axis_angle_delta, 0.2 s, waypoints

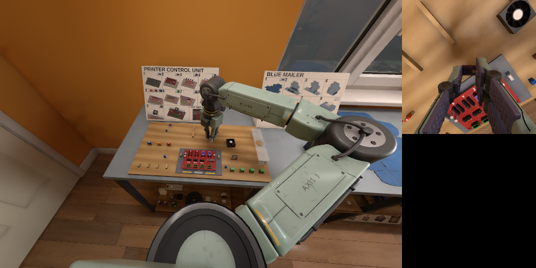R 657 -8 82, 1 -1 -100, -63 -77 0, 20. Base. Head 4 48. Camera 235 5 567, 67 5 -74, 7 -100 0

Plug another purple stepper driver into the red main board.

position: -6.4 5.6 -1.1; rotation: 0.01 0.00 -1.00 46.6; gripper: 0.0
base: 0.0 0.0 0.0
